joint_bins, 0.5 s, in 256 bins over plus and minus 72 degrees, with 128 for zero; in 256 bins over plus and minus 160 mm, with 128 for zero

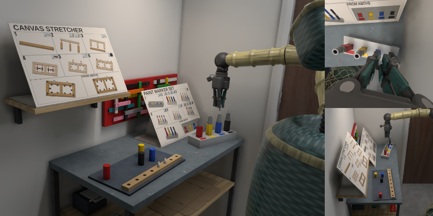R joints 146 47 23 80 -53 -80 17, 778 -560 1004, -1 0 -100, -17 -99 0, 11. Torso joints 467. Base. Camera -167 715 1368, 71 -65 -25, -66 -75 5

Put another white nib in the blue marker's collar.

128 128 127 129 128 130 129 0 128 128 128 128
